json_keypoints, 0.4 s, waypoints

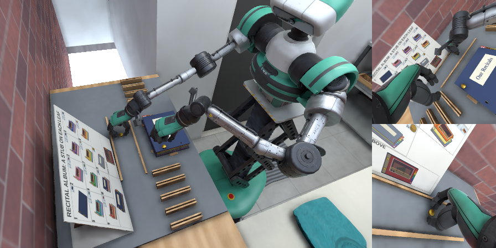R 696 -120 26, 0 0 -100, 96 -27 0, 26, tips 15 26 124, 23 68 125, 6 67 125, -10 41 66, -22 39 60. L 560 86 188, 0 1 -100, -92 39 0, 22, tips 15 -28 124, 23 -65 126, 7 -66 125, -10 -40 66, -22 -39 60. Base. Camera 756 578 868, -33 -59 -74, -92 38 11
{"right": {"points": [695.7, -120.5, 146.5, 673.2, -114.3, 26.5, 717.8, -126.7, 26.5], "thumb": [15.0, 26.1, 124.1], "index": [23.3, 67.5, 124.8], "middle": [6.4, 67.1, 125.0], "ring": [-10.0, 40.8, 65.8], "little": [-21.6, 39.3, 59.6]}, "left": {"points": [559.1, 85.0, 308.3, 540.1, 94.0, 188.2, 579.0, 77.5, 188.3], "thumb": [15.0, -28.3, 124.5], "index": [23.5, -65.5, 125.8], "middle": [6.6, -65.7, 125.1], "ring": [-10.2, -40.2, 65.7], "little": [-21.7, -39.4, 59.6]}, "base": [0.0, 0.0, 0.000]}

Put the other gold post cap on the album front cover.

{"right": {"points": [695.8, -120.4, 145.1, 677.2, -115.4, 25.1, 714.3, -125.6, 25.1], "thumb": [14.8, 30.9, 124.1], "index": [23.3, 64.5, 124.8], "middle": [6.4, 63.1, 125.0], "ring": [-10.0, 40.5, 65.2], "little": [-21.6, 39.4, 58.9]}, "left": {"points": [559.5, 85.0, 307.9, 540.5, 94.0, 187.9, 579.5, 77.5, 188.0], "thumb": [15.2, -27.7, 124.5], "middle": [6.7, -65.8, 125.1], "little": [-21.3, -39.5, 59.1]}, "base": [0.0, 0.1, 0.000]}
